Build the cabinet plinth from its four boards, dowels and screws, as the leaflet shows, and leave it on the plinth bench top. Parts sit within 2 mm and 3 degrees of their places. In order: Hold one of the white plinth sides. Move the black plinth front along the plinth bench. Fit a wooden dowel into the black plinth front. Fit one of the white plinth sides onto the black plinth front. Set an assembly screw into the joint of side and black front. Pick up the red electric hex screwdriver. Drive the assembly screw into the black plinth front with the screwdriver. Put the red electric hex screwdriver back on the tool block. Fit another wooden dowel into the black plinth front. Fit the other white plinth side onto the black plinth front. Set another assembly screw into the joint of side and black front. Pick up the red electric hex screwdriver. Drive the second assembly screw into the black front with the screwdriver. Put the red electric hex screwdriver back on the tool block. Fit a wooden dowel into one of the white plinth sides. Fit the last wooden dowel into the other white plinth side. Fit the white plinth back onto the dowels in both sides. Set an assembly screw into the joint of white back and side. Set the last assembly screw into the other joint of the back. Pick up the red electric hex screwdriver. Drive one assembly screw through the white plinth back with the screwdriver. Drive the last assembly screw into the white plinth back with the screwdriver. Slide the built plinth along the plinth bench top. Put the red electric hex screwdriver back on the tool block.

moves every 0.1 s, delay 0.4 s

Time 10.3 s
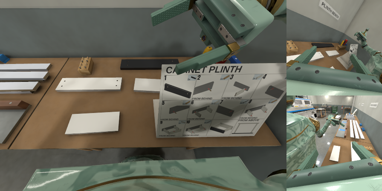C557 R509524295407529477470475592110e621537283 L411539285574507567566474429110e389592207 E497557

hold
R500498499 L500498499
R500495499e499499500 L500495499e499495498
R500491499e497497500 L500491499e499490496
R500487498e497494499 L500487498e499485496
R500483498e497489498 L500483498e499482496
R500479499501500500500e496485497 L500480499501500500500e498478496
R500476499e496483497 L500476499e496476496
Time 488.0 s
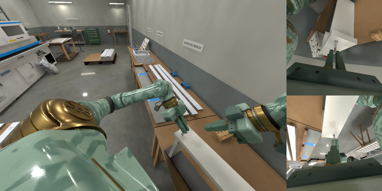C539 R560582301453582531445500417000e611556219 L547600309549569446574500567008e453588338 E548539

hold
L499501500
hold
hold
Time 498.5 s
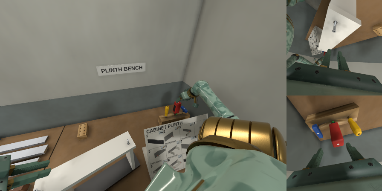C534 R553615405479585549408500461075e589589314 L416594271544569557421500561021e397587175 E448534

hold
hold
hold
hold
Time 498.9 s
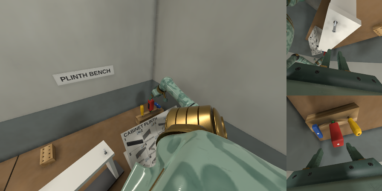C534 R520615412471585544417500445075e572590328 L410594255533569564411500546021e408587158 E437534

R499501499
R495509497501501499500
R491518495501502498500
R491521498500502498500
R493521503500501499500
R495521505
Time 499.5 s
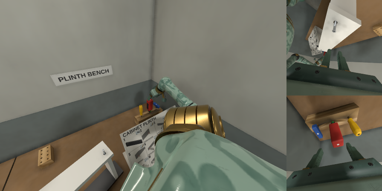C534 R518615412470585544417500444075e571590329 L410594255532569564411500545021e409587157 E437534

R496521506
R496520506
R497521507
R496521507
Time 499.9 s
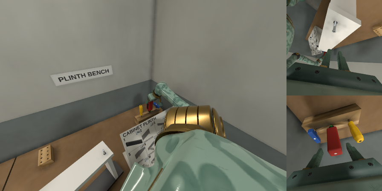C534 R515626412473585545416502446075e568593328 L410594255532569564411500545021e409587157 E437534

R496519506
R498511503
hold
hold
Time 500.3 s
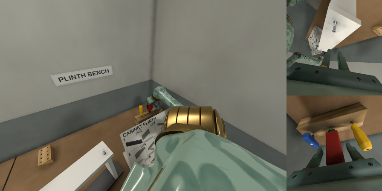C534 R513634415473585545416502446075e565595328 L410594255532569564411500545021e409587157 E437534

R500499500500500500460
R500500500500500500460
R500500500500500500460
R501500500500500500460
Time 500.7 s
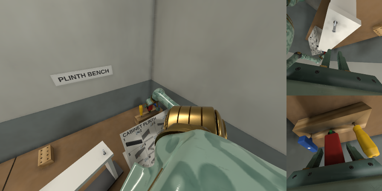C534 R512638416473585545416502446075e563596329 L410594255532569564411500545021e409587157 E437534

R501498500500500500490
R500489500500500500490
R500479499500500500490
R500474499
R500473499e502494504
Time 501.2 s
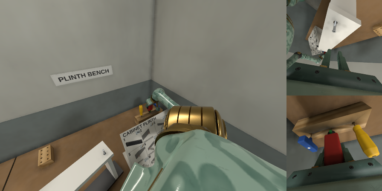C534 R512638416473585545416502446042e563596329 L410594255532569564411500545021e409587157 E437534

R499473499
R499474499
R500475500
R500476500
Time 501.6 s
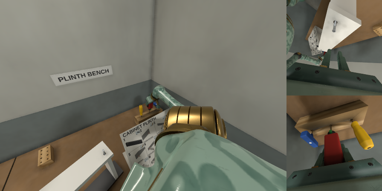C534 R512632416473585545416502446042e564594330 L410594255532569564411500545021e409587157 E437534

R500485499
R500494499
hold
hold
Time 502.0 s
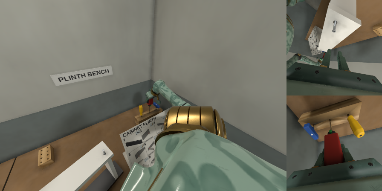C534 R512619416473585545416502446042e566590333 L410595255532569564411500545021e409588157 E437534

hold
Re488513497
Re475525494
Re468528494
Re465525494
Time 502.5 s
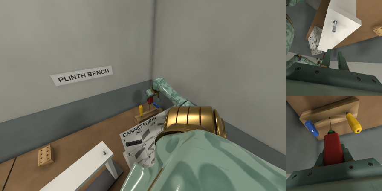C534 R512617416473585545416502446042e566589333 L410595255532569564411500545021e409588157 E437534

R500500499e463522495
Re461518496
Re459515497
Re458511497
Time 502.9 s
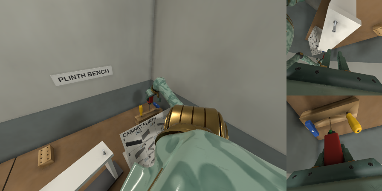C534 R512617416473585545416502446042e557597331 L410594255532570564411500545021e409587157 E437534

Re471506498
R500499499
hold
hold
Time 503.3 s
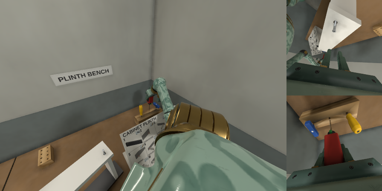C534 R512617416473585545416502446042e540606329 L410594255532570564411500545021e409587157 E437534

hold
hold
Le495490493
Le490478487
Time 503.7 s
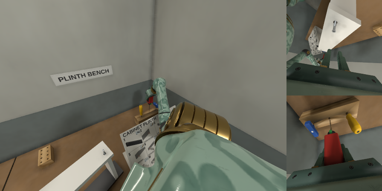C534 R512617416473585545416502446042e533607329 L410594255532570564411500545021e409587157 E437534

Le488472485
L500500499e489471487
Le490470489
Le491471491
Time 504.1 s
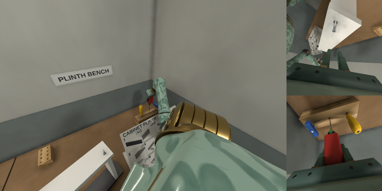C534 R512617416473585545416502446042e533607329 L410594255532570564411500545021e408586156 E437534

Le493476494
hold
hold
L501500499
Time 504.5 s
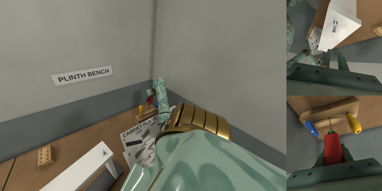C534 R512617416473585545416502446042e533607329 L409594255532569564411500545021e403573151 E437534

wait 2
R497484495 L496505485
R494468490 L493511469
R492456485 L490515457
R490450482 L489518451
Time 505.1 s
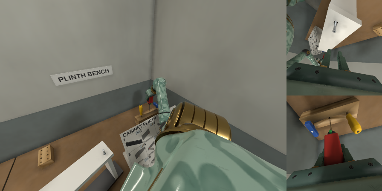C534 R512617416473585545416502446042e533607329 L410594255532569565411500545021e401567149 E437534

R490448483500499501500e506482519 L489519450
R490450483499498502500e539473522 L489520452500500501505
R489453480498494504500e560464522 L491521456499501506500
R486456476497490506500e559458518 L493521461497502512500
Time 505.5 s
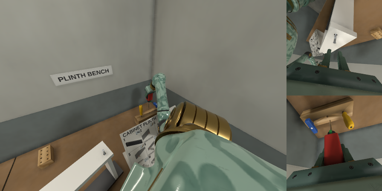C534 R510606412473585546416502446042e530605332 L407598243532569565411500545021e406567138 E437534

R481458472496487508500e547459514 L493521469495503521503
R478460469495485510500e529466511 L494520476494504529506
R477464466495484510500 L497520482494504531500
R477468463496484510500 L499519487495504529503
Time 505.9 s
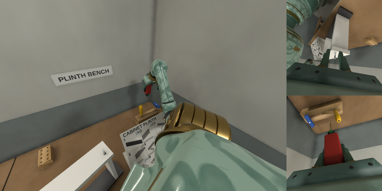C534 R505585405470584544417500444042e543595340 L402607222530571564411496545026e417562122 E437534

R475473460496483509500 L501517492495504527500
R474476458496483509500e498492505 L502516496495503525503
R473480456497483508500e493497505 L503515500495503524500
R473484455497483508500 L504515502495503524503
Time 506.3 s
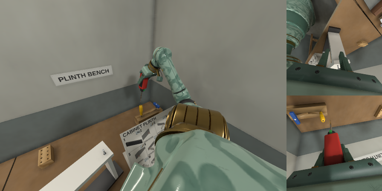C534 R495567390449581528434484427042e558579346 L400618210500583556423464553035e425556113 E437534

R472487453497482507500 L505515504495504527500
R473488453498482507500 L506515507495504529500
R473489453499482506500e488499506 L506514509495504531500
R473491453499481505500e485498507 L506513511495504533506e509547517
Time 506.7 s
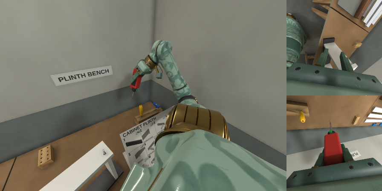C534 R485559374436576513453475415042e557577347 L401624209475583550441446560038e426558113 E437534

R473492452499481505500e484496507 L507513512494503534500e513548520
R473494451500481505500e483494508 L508512512494503534503e517546521
R474495451501481504500e481492509 L510512512494504533500
R475496451502481503500e477489510 L511511513493504533500
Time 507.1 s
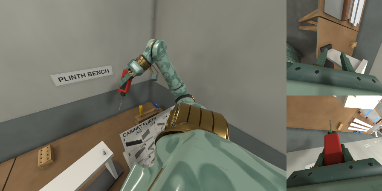C534 R471554352428569490483469407042e551575351 L404632212442567546476432569047e428578119 E437534

R474497452503481502500e471488511 L511510514493504533500
R474498452504482502500e462491510 L512510515494505533500
R474498452505482502500e451494507 L513511515494505533500
R474499452506482501500e442496502 L514510515494504532500
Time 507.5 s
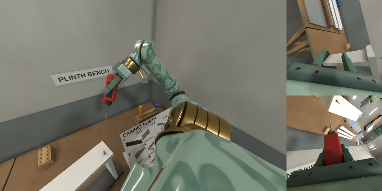C534 R459553331431566470511469405042e543571355 L408638218419536546515437576050e436596129 E437534

R474499452507482500500e437495497 L515510515494504532500
R474499452508483499500e436493492 L515511514493505532500
R475500452509484499500e436489486 L514510513494504528500
R475500453510485498500e437486481 L512508511495503523500
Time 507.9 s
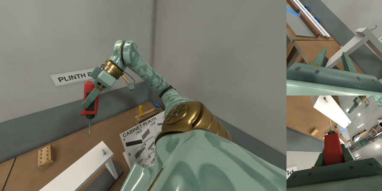C534 R450553313438567459534475409042e529567357 L413642224414503550544458579050e440605137 E437534

R475500454511485498500 L506505506497502513500
R475500454512486498500
R475501454512489498500 L500500499
R474502455510491498500e454482465
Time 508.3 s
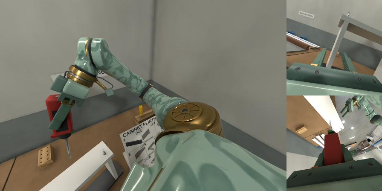C534 R438553293451573453555485418042e501564354 L420646230424469557562491578050e445613150 E437534

R474502454507494499500e458490461
R473502454503497500500e464495459
R473503454501499500500e470498460
R473505454e473501458
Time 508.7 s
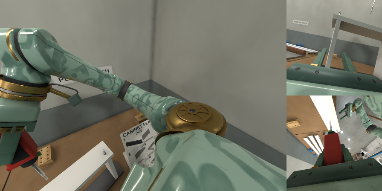C534 R426555271464584459572497430042e473553339 L422647232429462560564500576050e446615153 E437534

R476506459e479504462
R481505467e485504468
R489502481
hold
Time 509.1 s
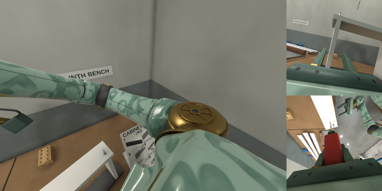C534 R415556254467586462574499433042e461552326 L422648232429462560564500576050e446615153 E437534

R501499499
hold
hold
hold
